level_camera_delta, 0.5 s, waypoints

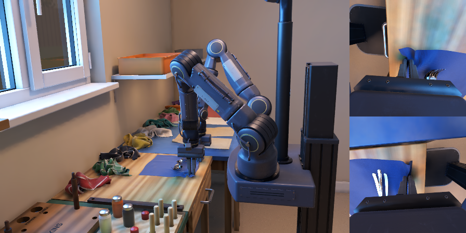R 97 580 1563, 0 100 0, 97 0 -24, 3. L 52 579 1406, 0 100 1, -97 0 25, 6. Base. Camera 1353, -1 23 97, 100 4 0

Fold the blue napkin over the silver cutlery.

R499494501500501500503 L499495500499500500499 B500500500
